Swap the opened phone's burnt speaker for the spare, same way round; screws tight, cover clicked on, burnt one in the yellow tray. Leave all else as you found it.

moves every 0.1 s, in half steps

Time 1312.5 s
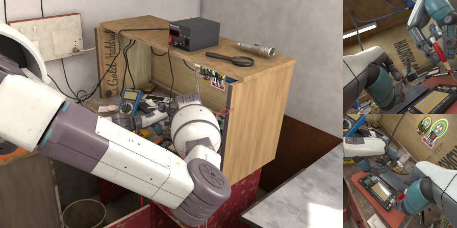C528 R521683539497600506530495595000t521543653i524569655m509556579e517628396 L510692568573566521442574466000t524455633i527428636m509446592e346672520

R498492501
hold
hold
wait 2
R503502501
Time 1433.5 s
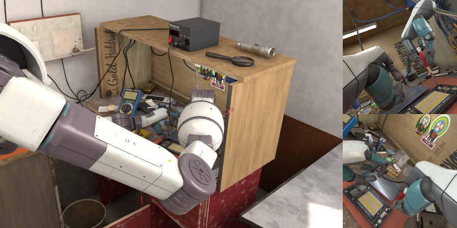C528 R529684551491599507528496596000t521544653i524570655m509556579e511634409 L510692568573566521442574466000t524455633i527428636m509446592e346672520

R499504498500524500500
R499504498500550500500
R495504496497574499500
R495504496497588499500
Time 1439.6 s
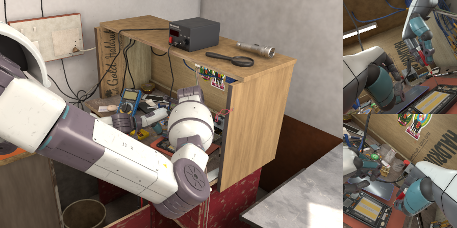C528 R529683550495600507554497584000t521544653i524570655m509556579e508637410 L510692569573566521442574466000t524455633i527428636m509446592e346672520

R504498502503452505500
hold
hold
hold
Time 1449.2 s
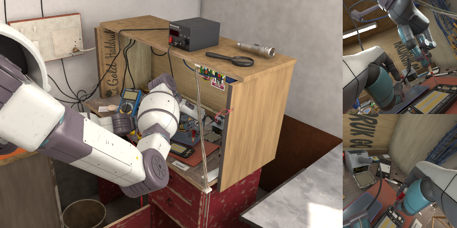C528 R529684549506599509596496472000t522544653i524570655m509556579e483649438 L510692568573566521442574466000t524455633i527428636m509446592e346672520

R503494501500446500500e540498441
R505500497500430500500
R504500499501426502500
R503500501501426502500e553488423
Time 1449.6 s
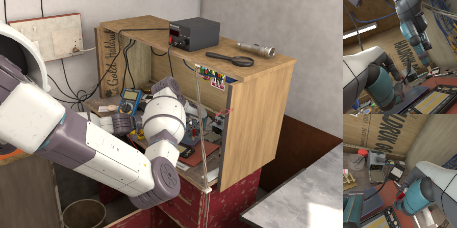C528 R529683549502599510599496515000t522544653i524570655m509556579e492648426 L510692568573566521442574466000t524455633i527428636m509446592e346672520

R502500503503424501500
R502500503503424501500
R502498503502424503500
R501498502502426503500e549460454
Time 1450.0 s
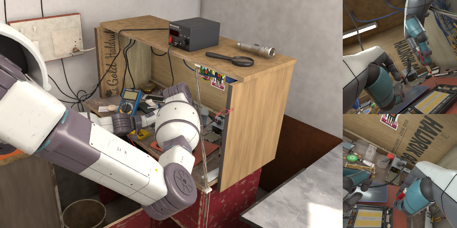C528 R529683550497599510578496563000t522544653i524570655m509556579e501644414 L510692568573566521442574466000t524455633i527428636m509446592e346672520

R504500502502426503500
R504500502502424503500
R502502503502428503500
R502500503502452503500
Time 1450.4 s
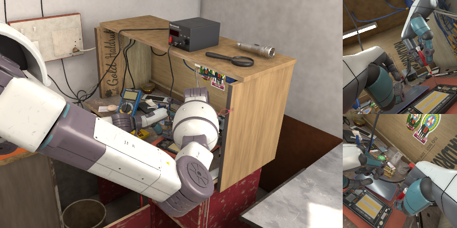C528 R529683551493600507537496593000t522544653i524570655m509556579e510634409 L510692568573566521442574466000t524455633i527428636m509446592e346672520

R501498502502478503500
hold
hold
R501500497
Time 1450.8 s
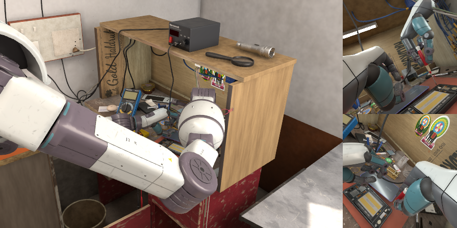C528 R529683551491599507528496596000t522544653i524570655m509556579e511633409 L510692568573566521442574466000t524455633i527428636m509446592e346672520

R501502497
R501504497
hold
R500504500
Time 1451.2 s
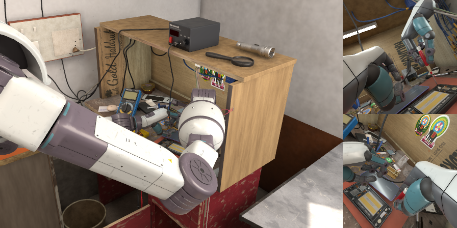C528 R530683551491599507528496596000t522544653i524570655m509556579e511633409 L510692568573566521442574466000t524455633i527428636m509446592e346672520

R500504500
R500506500
R500508500
Rt501513496
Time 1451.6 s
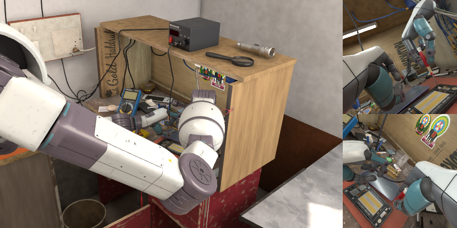C528 R530684551491599507528496596000t522544653i524570655m509556579e511633409 L510692568573566521442574466000t524455633i527428636m509446592e346672520

hold
hold
hold
R499506498500526500500
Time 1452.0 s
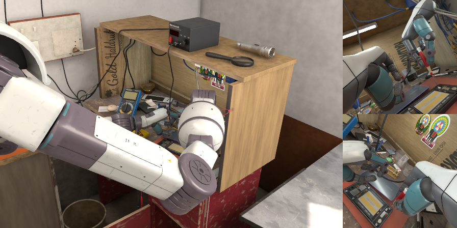C528 R530684551491599507528496596000t522544653i524570655m509556579e511633409 L510692568573566521442574466000t524455633i527428636m509446592e346672520

R498506497500552500500
R494508494500574500500
R495506496500586500500
R493506497499594498500e442552543
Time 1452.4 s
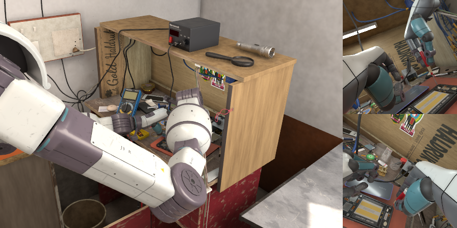C528 R529684550493599511567496574000t520544652i524570655m509556579e504642410 L510692568573566521442574466000t524455633i527428636m509446592e346672520

R494506499498598497500
R493506500498600497500t505512497e435534583
R493506500496600498500
R494506499496596498500t508513497
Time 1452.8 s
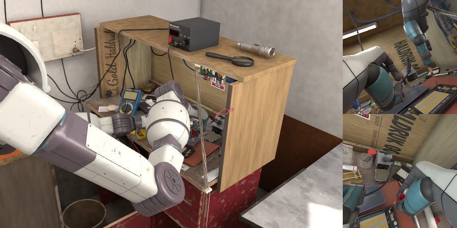C528 R529684549501599513599497515000t519543653i524569655m509556579e492649424 L510692568573566521442574466000t524455633i527428636m509446592e346672520

R493506500496590498500e439502604
R494506502496560498500
R497504502496526498500
R502504499496506498500
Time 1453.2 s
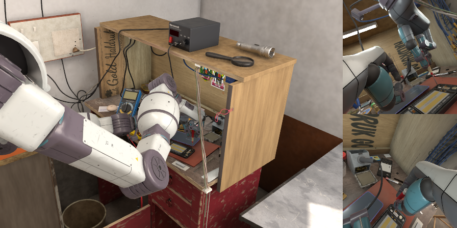C528 R528684549505599511596498473000t522543653i524569655m509556579e483649438 L510692569573566521442574466000t524455633i527428636m509446592e346672520

hold
hold
R498498501
R500492500500496500500
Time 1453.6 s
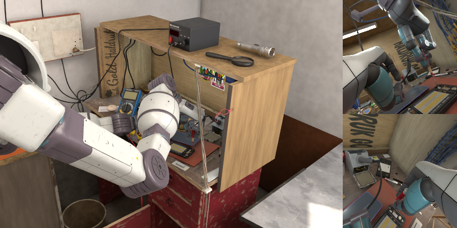C528 R528684549506599510596497472000t522543653i524569655m509556579e483649438 L510692568573566521442574466000t524455633i527428636m509446592e346672520

R503490501500462500500
R506492501500420500500t502514495e557498411
R508498497500394500500e574488386
R506498498503388501500e576476386
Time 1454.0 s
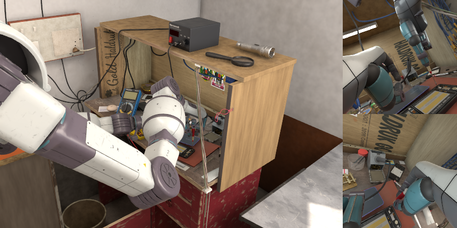C528 R529683550502599510598496517000t523543653i524569655m509556579e492648425 L510692569573566521442574466000t524455633i527428636m509446592e346672520

R506498501504390502500
R504500502504392502500
R504502502503400505500
R504502502503410505500e556444469
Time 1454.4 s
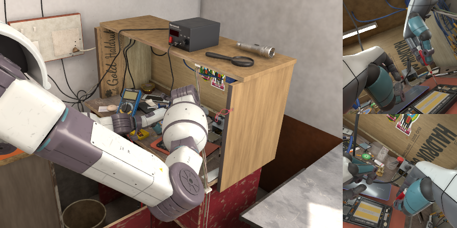C528 R529683550495600508560496580000t523543653i524569655m509556579e506640410 L510692568573566521442574466000t524455633i527428636m509446592e346672520

R505500504503422505500
R504498502505452504500
hold
R500500500502496503500
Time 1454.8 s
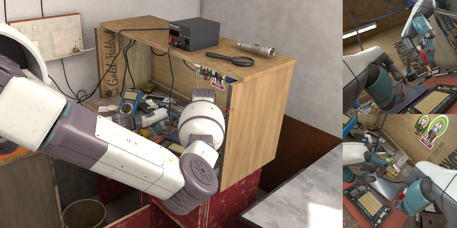C528 R530683551491599507529496596000t523543653i524569655m509556579e511633408 L510692568573566521442574466000t524455633i527428636m509446592e346672520

hold
hold
R502504499
R503504498t501514496
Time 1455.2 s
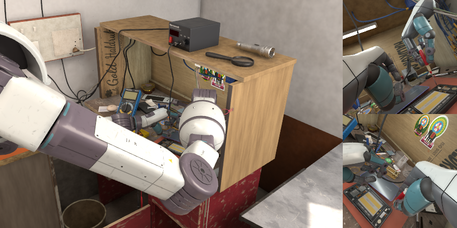C528 R530683551490599508528495596000t523543653i524569655m509556579e511633409 L510692568573566521442574466000t524455633i527428636m509446592e346672520

R503504498
hold
R500504500
R498504501
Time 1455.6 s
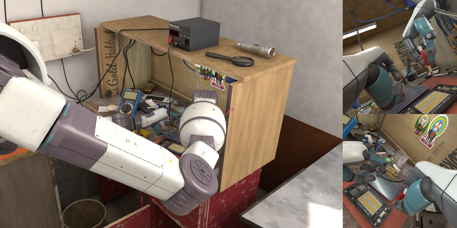C528 R530683550490599508528495596000t522543653i524569655m509556579e511633408 L510692568573566521442574466000t524455633i527428636m509446592e346672520

R500508500
R500508500
hold
hold
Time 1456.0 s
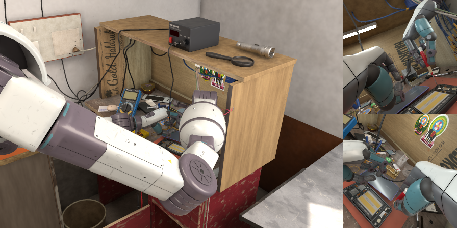C528 R530684550490599508528495596000t522543653i524569655m509556579e511633408 L510692568573566521442574466000t524455633i527428636m509446592e346672520

R499502498
R499496498
hold
R499496498
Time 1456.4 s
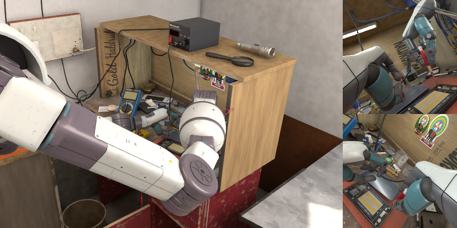C528 R530684550490599508528495596000t522543653i524569655m509556579e511633408 L510692568573566521442574466000t524455633i527428636m509446592e346672520

R501500497
R501504497
R500508500
R498508501
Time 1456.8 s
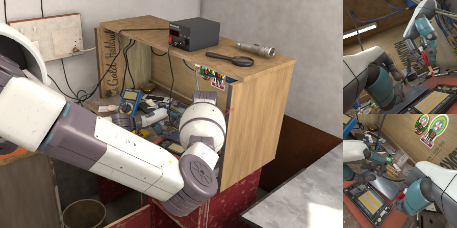C528 R530684550490599508528495596000t522543653i524569655m509556579e511634408 L510692568573566521442574466000t524455633i527428636m509446592e346672520

R500508500
hold
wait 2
R500500500
R500496500
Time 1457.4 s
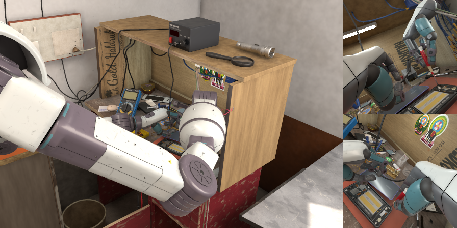C528 R530684550490599508528495596000t522543653i524570655m509556579e511634408 L510692568573566521442574466000t524455633i527428636m509446592e346672520

R498496501
R499496503
R499500503
R500504500
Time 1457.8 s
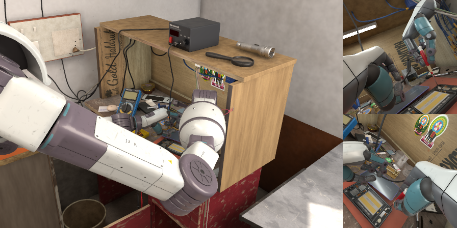C528 R530683550490599508528495596000t522543653i524570655m509556579e511633408 L510692568573566521442574466000t524455633i527428636m509446592e346672520

R500508500
R500508500
R500508500
hold
hold
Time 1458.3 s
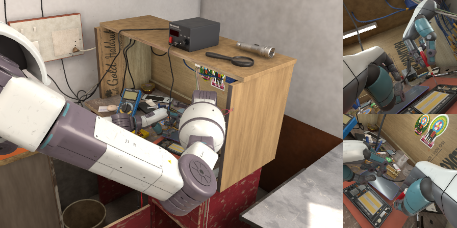C528 R530684550490599508528495596000t522543653i524569655m509556579e511634408 L510692568573566521442574466000t524455633i527428636m509446592e346672520

R499506498500524500500
R497506495498552501500
R492508495498574501500
R492506495499586498500
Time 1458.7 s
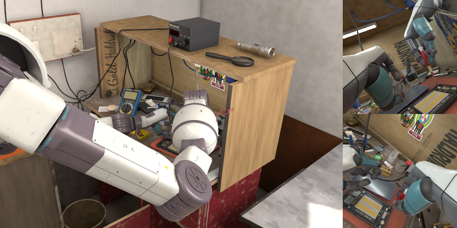C528 R530684549491599510555496583000t520543653i524569655m509556579e507639408 L510692568573566521442574466000t524455633i527428636m509446592e346672520

R492506495499594498500e441554541
R493506497498598497500e437546560
R492506498498600497500
R493506500498600497500e432526597
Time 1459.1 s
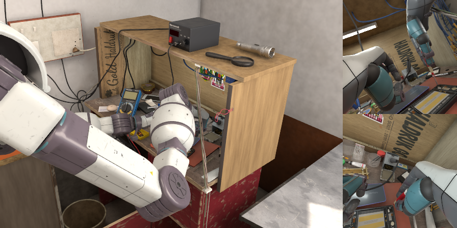C528 R529684549499599514595497532000t518544653i524569655m509556579e495649418 L510692568573566521442574466000t524455633i527428636m509446592e346672520

R491506501496598498500
R493504500496590498500
R493506500496560498500
hold
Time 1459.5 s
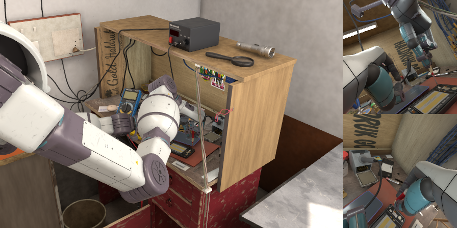C528 R528684549505599513597498477000t520543653i524569655m509556579e483651436 L510692568573566521442574466000t524455633i527428636m509446592e346672520

R500504500496506498500
hold
Rt505513496i502488496 L498500501498500501500
R498498501t505511497i502490497 L483496499484494505500
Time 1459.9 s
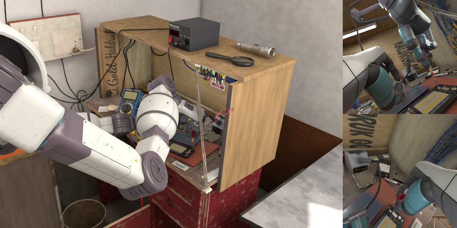C528 R528684548507599511596496472000t520543653i524569655m509556579e482650437 L510692568572566521442574466000t524455633i527428636m509446592e346672520

R499492498498500501500t504509497i501491497 L465492494472488511500
R502490484495500503500t503508498i501491497 L452490488465484516500
R506490470491502504500i501492497e516494487 L449490488462484518500
R509494459489502505500t501508498e520496482 L452490488462484518500
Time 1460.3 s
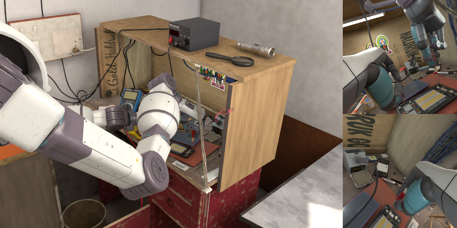C528 R528683546506600508596497472000t522543653i524570655m509556579e484650436 L501691566564576511441558445000t524455633i527428636m509446592e337667528

R511496457489502505500t501508498i501493498e517498482 L453490490462484518500
R509502459488500508500t501507498e511500481 L450492489462484518500
R507510460488500508500i501493498e510500482 L450492492462484518500
R507514460487502506500 L451492491462484518500
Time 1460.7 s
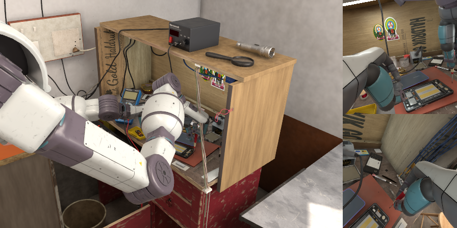C528 R530683538502600501596498472000t522543653i524570655m509556579e487650432 L492689564556583498442537427000t524455633i527428636m509446592e332663533

R505518461489502505500 L451492491460484519500
R505512475493500504500i501493498 L451492491460484519500
R502506489497500502500 L453492494463484517500
L469496496475490514500
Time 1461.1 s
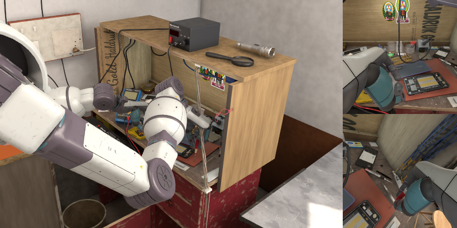C528 R531685531499600495596500471000t522543653i524570655m509556579e487650429 L480688561546586479450505414000t524455633i527428636m509446592e328661536

L487498502490496507500
hold
L502500499
hold
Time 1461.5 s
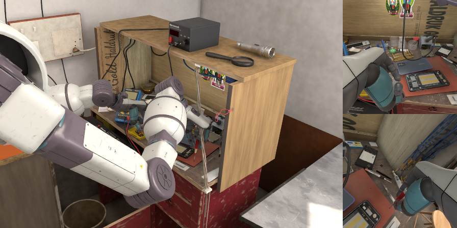C528 R531685531499600495596500471000t522543653i524570655m509556579e487650430 L478687561544587476452500413000t524455633i527428636m509446592e328660537

hold
R500500500
hold
R500502500
R500506500
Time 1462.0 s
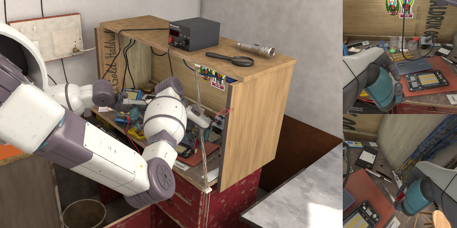C528 R531685531499600495596500471000t522543653i524570655m509556579e487650430 L478687561544587476451500413000t524455633i527428636m509446592e328660537

R500508500
R500506500
R500500500
hold
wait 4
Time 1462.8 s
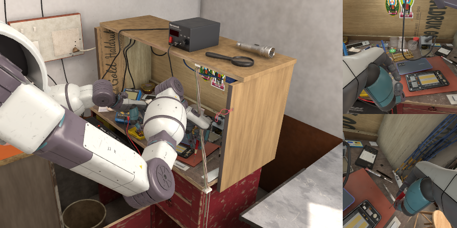C528 R531686531499600495596500471000t522543653i524570655m509556579e487650430 L478687561544587476451500413000t524455633i527428636m509446592e328660537

R504502507500502500500
R507506515500504500500
R510508522500506500500
R509510525500508500500
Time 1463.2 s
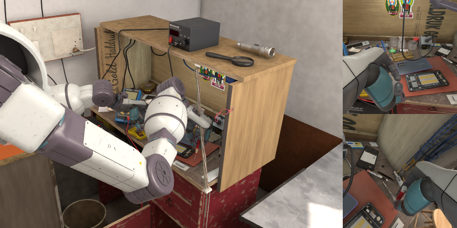C528 R532687533499600495595500469000t522543653i524570655m509556579e486649433 L478687561544587476451500413000t524455633i527428636m509446592e328660537

R511516528500510500500
R515520531500510500500t500506499
R515524531502510499500
R515526526502510499500
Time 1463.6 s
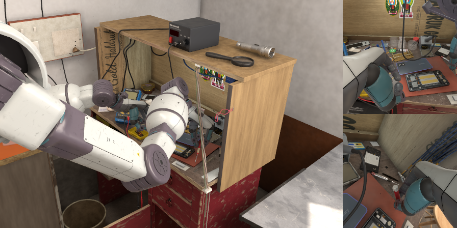C528 R535692540498600495592500461000t522543653i524570655m509556579e484647441 L478687561544587476451500413000t524455633i527428636m509446592e328660537

R514528522502510499500
R515528519501510497500
R513530516501508497500
R512530511500508500500
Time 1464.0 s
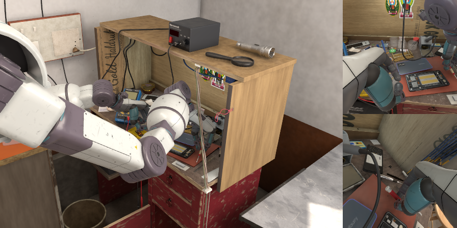C528 R538697543498600495590500456000t521543653i524570655m509556579e482644448 L478687561544587476452500413000t524455633i527428636m509446592e328660537

R510526508500508500500
R508520505502506499500
R504512502
R500506500
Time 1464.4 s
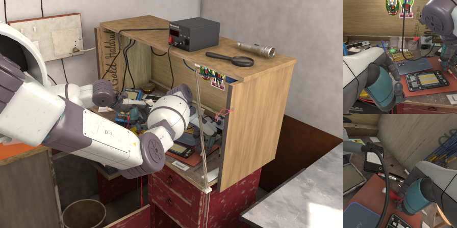C528 R539701544497600495588500452000t521543653i524570655m509556579e480643451 L478687561544587476451500413000t524455633i527428636m509446592e328660537

hold
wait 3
R500506500
R500508500
R500500500
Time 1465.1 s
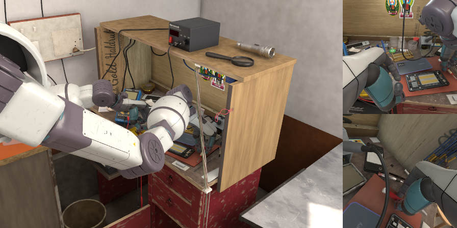C528 R539701544498600495588500452000t521542653i524570655m509556579e480643451 L478687561544587476451500413000t524455633i527428636m509446592e328660537

hold
hold
hold
hold
hold
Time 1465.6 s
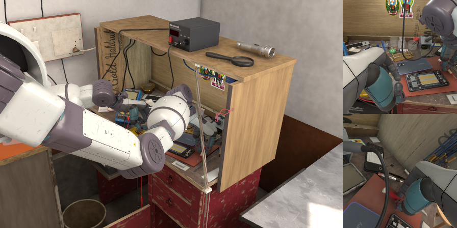C528 R539701544498600495588500452000t521543653i524570655m509556579e480643451 L478687561544587476451500413000t524455633i527428636m509446592e328660537

Rt501506498i501495498
Rt500502499i500498499
Rt500499500i500501500
hold
Rt500499500i500501500
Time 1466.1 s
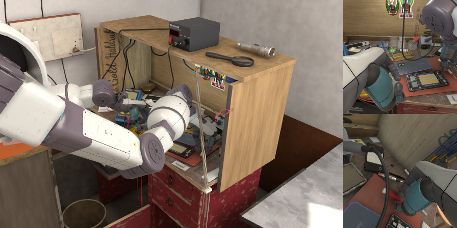C528 R539701544498600495588500452002t521541654i524571655m509556579e480643451 L478687561544587476451500413000t524455633i527428636m509446592e328660537

Ri500501500
Rt500498500i499503500
hold
hold
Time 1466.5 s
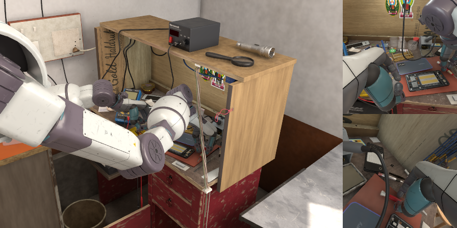C528 R539701544498600495588500452005t521539654i524574655m509556579e480643451 L478687561544587476451500413000t524455633i527428636m509446592e328660537

Rt501500500i500501500
Rt501501500
Rt500501500
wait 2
R498490501
R497478499t500499500i500501500
R495466496500494500500t500496500i499506500m500500502
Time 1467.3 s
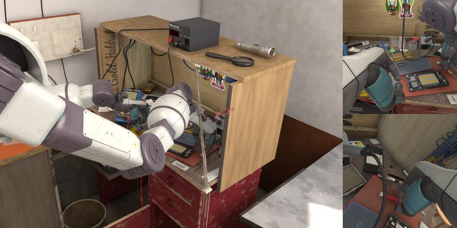C528 R539698544498600495588500452005t521539654i524574655m509556579e480643450 L478687561544587476451500413000t524455633i527428636m509446592e328660537

R491464489500486500500t500493500i499509500m500499509
R477460479502470499500t500491500i498511500m500499506
R464458466502454496500m500499509
R447466451505448490500m500500507e529546379
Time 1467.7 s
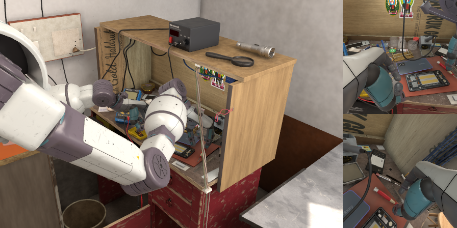C528 R534690540502600497597498475019t521530654i522586655m509554589e484648439 L478687561544587476451500413000t524455633i527428636m509446592e328660537

R435476440510448486500i500501500e526546364
R429484434512448485500e520540358
R429484434512450485500e518528359
R430482436514450484500e519514361
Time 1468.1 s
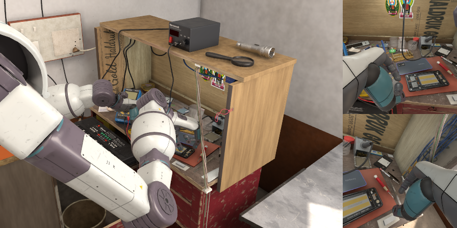C528 R520685528514599507599486510020t521530654i522586655m509555592e489656411 L478687561544587476451500413000t524455633i527428636m509446592e328660537

R433484434514450484500e520504358
R442476428514450484500e524490353
R453464421517452482500e530474347
R469450413520456480500e534456335
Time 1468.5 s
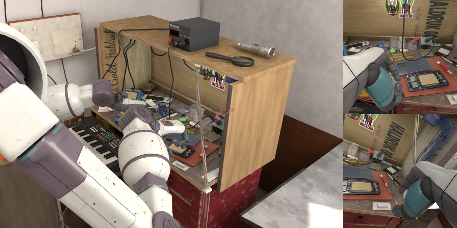C528 R509679514522595523587470540020t521530654i523586655m509555592e493654382 L478687561544587476451500413000t524455633i527428636m509446592e328660537

R480444406522458479500e531438327
R487436403525458479500e529418324
R489440409521460481500
R492462441514472489500
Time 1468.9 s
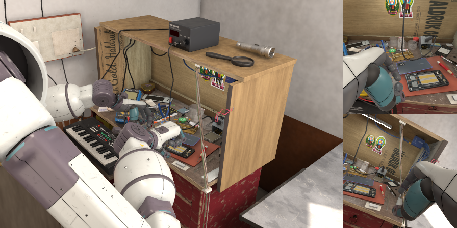C528 R506666496527586543567451556020t521530654i523586655m509555592e499640348 L478687561544587476451500413000t524455633i527428636m509446592e328660537

hold
hold
hold
hold
